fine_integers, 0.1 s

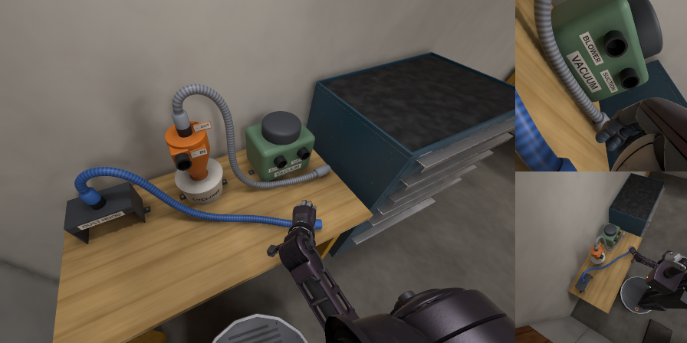R 388 -244 71, 17 -48 -86, 92 -23 31, 53, tips 13 8 105, 18 73 105, 3 74 105, -11 75 103, -22 74 92. Base. Head -15 50. Camera 124 -22 677, 62 -17 -77, -26 -97 0
38799,-24408,7119,21202,15431,-1966,5313,1291,773,10472,1769,7275,10528,344,7416,10536,-1061,7497,10251,-2248,7366,9203,0,0,0,-2631,8711

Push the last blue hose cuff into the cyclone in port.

39170,-25294,4288,21556,15279,-1880,5661,1290,453,10464,1771,7328,10528,344,7316,10536,-1065,7469,10252,-2318,7645,9085,-9,19,0,-2627,8712
